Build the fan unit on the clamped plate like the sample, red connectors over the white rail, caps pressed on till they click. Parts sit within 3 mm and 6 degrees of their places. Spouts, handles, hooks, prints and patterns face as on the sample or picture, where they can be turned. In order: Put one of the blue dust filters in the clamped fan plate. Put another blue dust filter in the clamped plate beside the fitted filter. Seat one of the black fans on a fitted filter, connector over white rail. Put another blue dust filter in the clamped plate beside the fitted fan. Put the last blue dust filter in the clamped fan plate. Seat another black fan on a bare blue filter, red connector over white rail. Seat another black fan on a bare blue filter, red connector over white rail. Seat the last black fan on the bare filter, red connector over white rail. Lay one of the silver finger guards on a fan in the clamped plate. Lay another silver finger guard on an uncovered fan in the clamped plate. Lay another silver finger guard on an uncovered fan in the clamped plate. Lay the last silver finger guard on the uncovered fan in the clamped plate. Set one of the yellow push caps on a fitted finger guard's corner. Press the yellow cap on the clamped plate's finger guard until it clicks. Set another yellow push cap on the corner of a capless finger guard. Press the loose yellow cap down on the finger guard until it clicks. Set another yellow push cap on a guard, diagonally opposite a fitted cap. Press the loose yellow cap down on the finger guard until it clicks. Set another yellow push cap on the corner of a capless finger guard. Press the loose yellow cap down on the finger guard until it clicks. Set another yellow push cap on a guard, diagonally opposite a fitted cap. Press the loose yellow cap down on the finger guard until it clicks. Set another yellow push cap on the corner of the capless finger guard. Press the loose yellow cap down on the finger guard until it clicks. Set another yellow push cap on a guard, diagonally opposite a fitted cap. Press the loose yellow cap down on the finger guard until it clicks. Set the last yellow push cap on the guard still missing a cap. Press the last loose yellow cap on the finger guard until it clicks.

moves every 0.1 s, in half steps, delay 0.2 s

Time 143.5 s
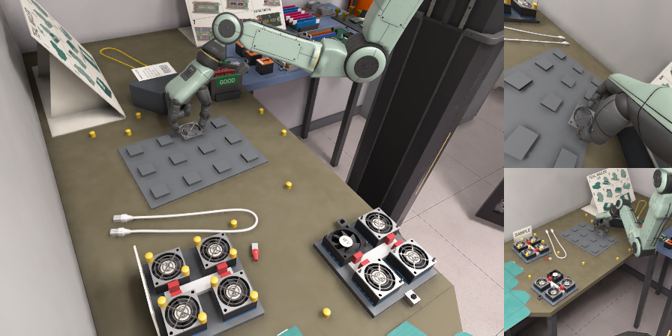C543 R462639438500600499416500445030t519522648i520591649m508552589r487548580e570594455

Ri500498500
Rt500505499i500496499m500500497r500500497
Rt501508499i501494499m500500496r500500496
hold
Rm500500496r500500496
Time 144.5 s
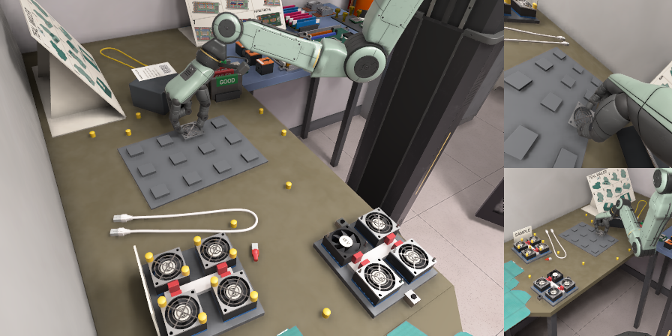C543 R462639438500600500416500445021t520528649i520585650m508552581r487548573e570594455

R500498500m500501497r500501497
R500482500
R502460496
R520446479m500501499r500502499
R542446457
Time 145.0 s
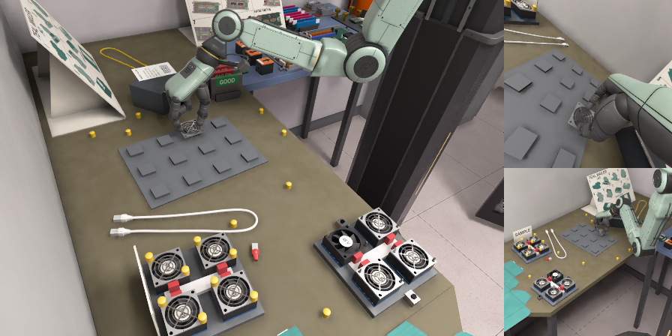C543 R462636438500600499416500445022t520528649i520585650m508553577r487550568e570594455

R559462439
R571482428
R574494424499502498500
R574496424
R572496425
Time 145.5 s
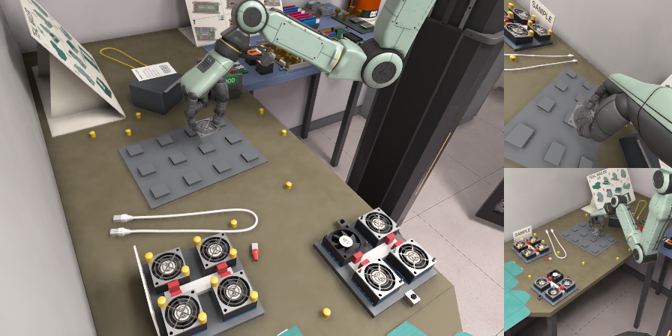C543 R477626423500600500416500446022t520528649i520585650m508554576r487552568e579596453

R574496424499500498500
R575496426
R574494424
R572494425496500498500
R572496425
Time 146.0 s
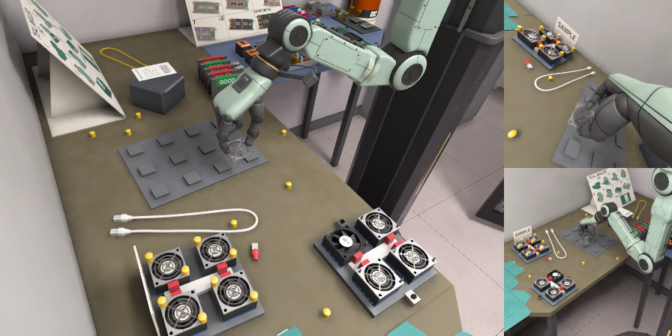C543 R497625402500600500415500447022t520529649i520585650m508554576r487552568e594597454

R574496424
R574496424499500498500
R574496424
R574496424
R572494425497502499500
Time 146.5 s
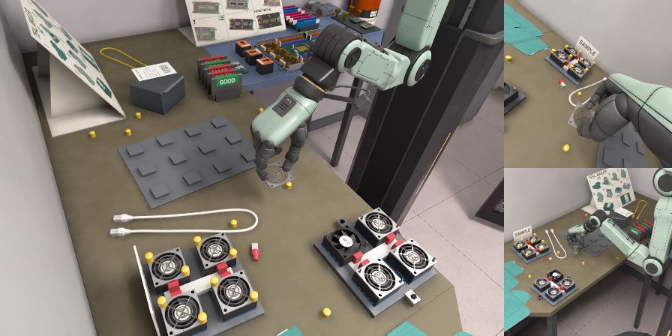C543 R518624381501600499415500447022t520529649i520585650m508554576r487552568e598597458

R572496425
R574498424498500497500
R572498425
R566502431
R556512441499500498500
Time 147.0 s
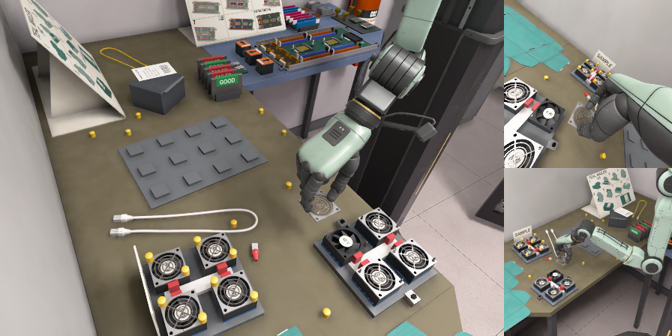C543 R538622360501600498414499448022t520529649i520585650m508554576r487552568e595597455

R536524463
R518528483
R506518494
R500506500
hold
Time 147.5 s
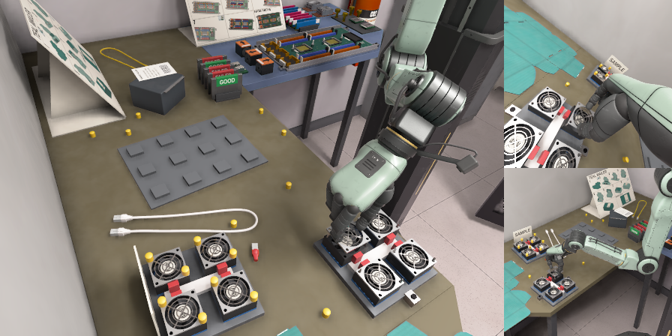C543 R549627348501600498414500448022t520529649i520585650m508554576r487552568e593597448

hold
R499502503499498498500
R499504503496498498500
R501508502
R500512500
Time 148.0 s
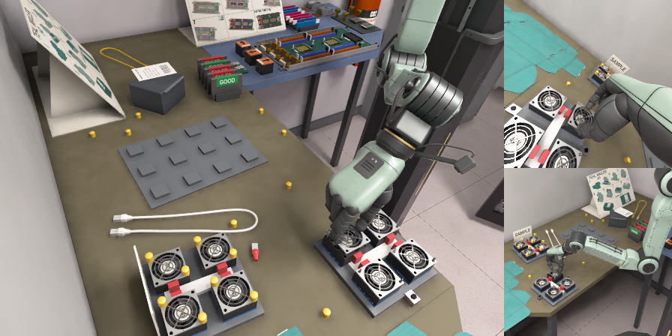C543 R549628349502600497415500448022t520529649i520585650m508554576r487552568e593597449

R500514500
R500512500
R500508500
hold
hold
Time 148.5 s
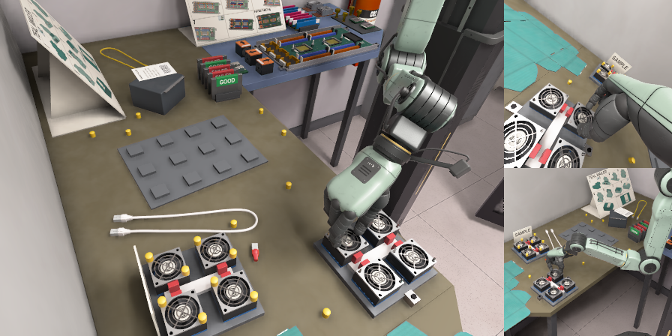C543 R549631349503600496415500448022t520529649i520585650m508554576r487552568e593597451

hold
Rt500506499i500494499m500500501r500499501
Rt500501499i500499499m500499506r500498505
Rt500496500i500503500m500498509r500497508
Rt500494500i500505500m500500507r500499507
Rt500494501i500505501m500500507r500499507
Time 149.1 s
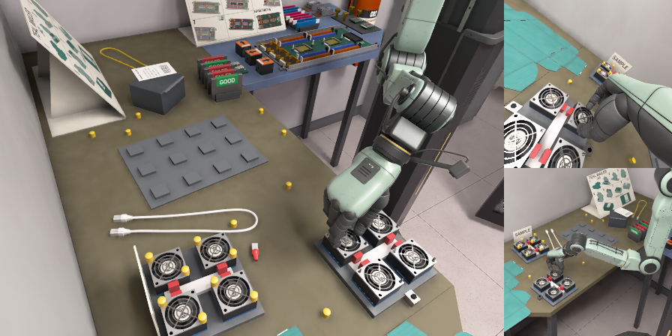C543 R549631349503600496415500448022t520528648i520585649m508553579r487550571e594597451

Rt500496500m500500506r500499505
Ri500501500
hold
hold
hold
R500492500
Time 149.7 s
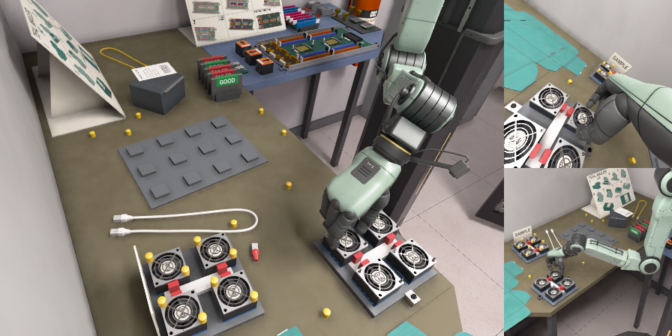C543 R549631349503600496415500448031t520522648i520590650m508552590r487548580e594597451

R500478500
R500468500
R500466500
R500474500
R499488498
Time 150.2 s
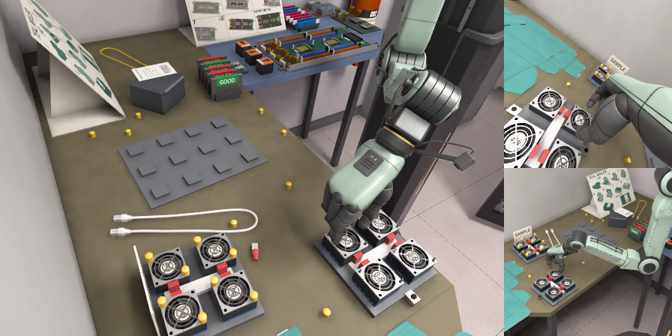C543 R549626349503600496415500448031t520522648i520590650m508552590r487548580e593597450

hold
R500500500
hold
Rt500499500i500502500
Rt500492502i499510502
Rt500480502i499522501
Rt500473500i500528499
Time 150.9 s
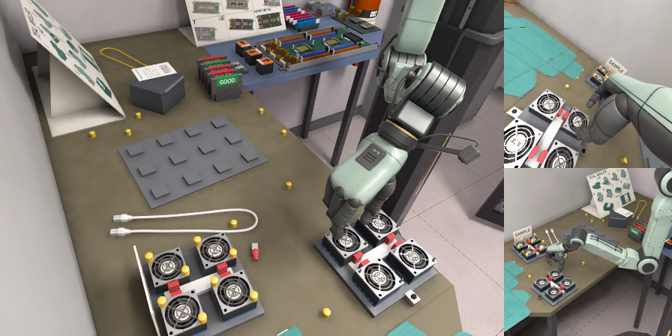C543 R549624349503600496415500448031t520522648i520591650m508552590r487548580e593597449

Rt500474497i501523497
Ri501513497
hold
hold
hold
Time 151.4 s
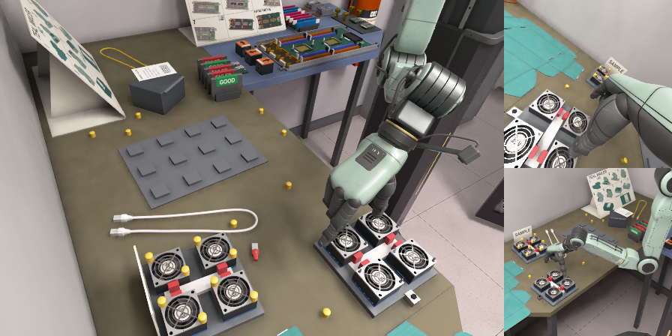C543 R549624349503600496415500448080t519489648i520623649m508553590r487548580e593597449

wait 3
R499496498t500506501i500498500
R498492497t500510501i500495500
R496490489t500512501i500493500
R492492482503498501500t500511500i500494499
R488498472t500511500
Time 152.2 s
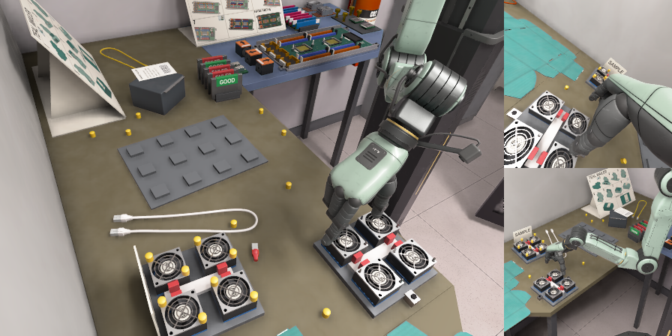C543 R549623348503600496415500448073t520493648i520616651m508553590r487548580e593597448

R485502467t500511500i500494499
R485506463501500502500t500510496i499492500
R484508461t501511489i500490496
R483510459t501510484i500490490
R481510460501498502500i501490485
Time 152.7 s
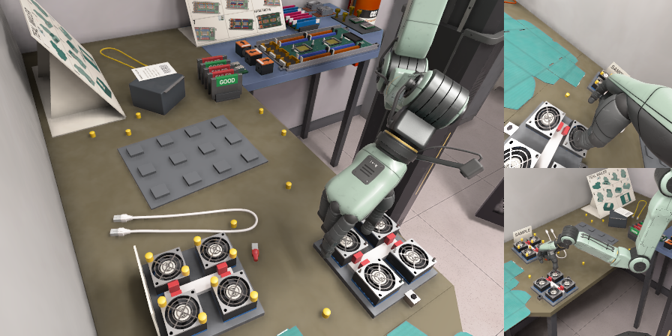C543 R546623340502600498415500447050t520510648i520606650m508553590r487548580e590596439

R482512462t501506490i502491484
R482512462t501507495i502491490
R482514462501500502500t501510497i502491496
R483516464t501510499i502490499
R486518464501498502500t500506500i501490500
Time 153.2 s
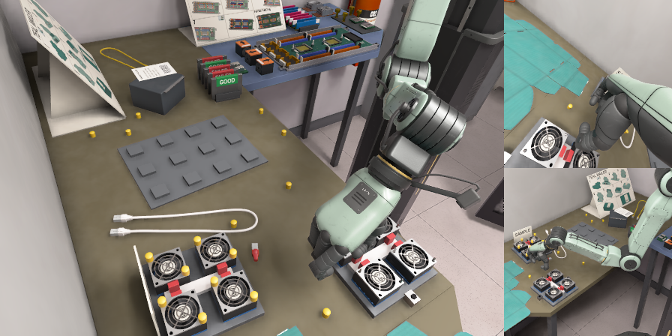C543 R540627328501600499416500446026t522525629i522587631m508553590r487548580e587593429

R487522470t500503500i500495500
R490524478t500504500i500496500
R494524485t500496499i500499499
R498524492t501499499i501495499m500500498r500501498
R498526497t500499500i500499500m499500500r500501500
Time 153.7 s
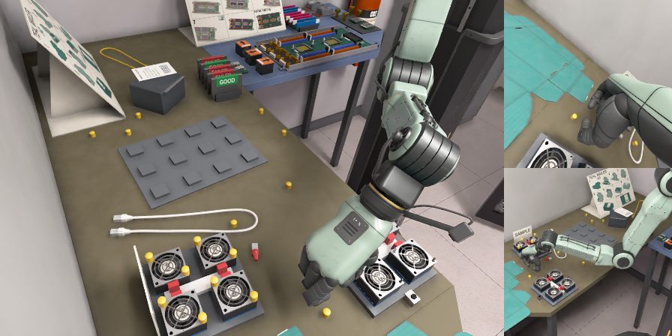C543 R536633320500600500416501445011t522535629i523577630m508553590r487548580e584591421

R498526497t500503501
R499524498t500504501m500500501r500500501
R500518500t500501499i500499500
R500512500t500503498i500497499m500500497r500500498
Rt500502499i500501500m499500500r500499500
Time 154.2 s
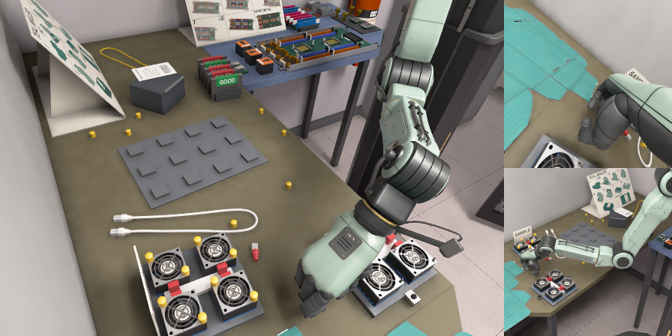C543 R536640319500600500416500445010t522535629i524575630m508552590r487549580e584591421

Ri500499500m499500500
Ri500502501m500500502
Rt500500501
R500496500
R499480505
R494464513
